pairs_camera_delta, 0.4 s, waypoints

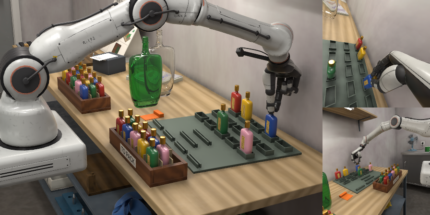R 367 -3 1771, -1 94 34, 38 -31 87, 6, tips 22 52 176, 34 79 178, 9 79 178, -14 58 83, -30 58 75. Base. Camera 742, 0 -94 -35

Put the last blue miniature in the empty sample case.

position x=-35 y=-33 z=-26 rotation rx=+0.3 ry=-0.4 rz=-0.5 grip=-6 thumb thumb_x=+1 thumb_y=+10 thumb_z=-3 index index_x=-1 index_y=-5 index_z=-2 middle middle_x=-1 middle_y=-6 middle_z=-3 ring ring_x=+0 ring_y=+2 ring_z=-3 little little_x=+0 little_y=+1 little_z=-3 | base forward=+0 left=+0 turn_left=+0.0
